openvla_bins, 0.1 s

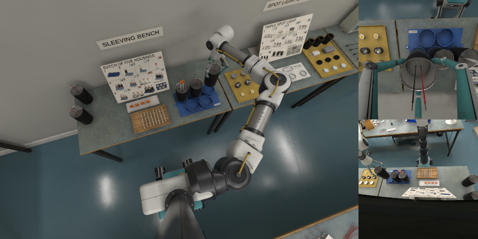R 224 -316 1101, 0 37 93, -97 -22 9, 83, tips 0 -47 199, 41 24 199, -43 25 200. Base. Camera 1158, 0 -36 -93

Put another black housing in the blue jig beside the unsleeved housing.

128 133 141 128 127 127 99 128 128 128 128 128 128 128 128 128 128 128 128
